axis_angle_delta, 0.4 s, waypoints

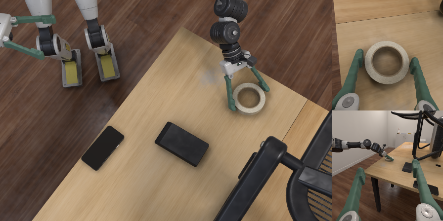R 417 3 268, 31 95 -7, 94 -30 15, 124. L 638 617 24, 69 25 -68, 34 -94 0, 124. Camera 1153 258 1424, -35 5 -94, 18 98 -2

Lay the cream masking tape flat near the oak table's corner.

right position: 0.0 0.0 0.0
left position: 0.1 0.0 -0.1; rotation: 0.15 -0.97 0.20 0.1; gripper: 9.8
